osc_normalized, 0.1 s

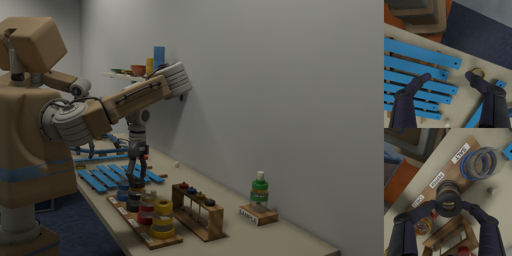R 319 -207 113, 0 0 -100, 95 32 0, 48, tips 0 -31 144, 0 33 146. L 438 256 102, 0 0 -100, 0 100 0, 69, tips 0 43 146, 0 -43 147. Base. Camera -516 -1066 527, 79 59 -18, 61 -79 4

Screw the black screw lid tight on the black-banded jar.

[-0.002, 0.003, 0.009, -0.001, 0.001, 0.083, 0.43, 0.000, -0.088, 0.019, 0.000, 0.132, 0.026, 0.000, 0.000, 0.000, 0.000, 0.000, 0.000, -0.10, 0.000, 0.000, 0.000, 0.000, 0.000, 0.000, 0.000, 0.000, 0.000]
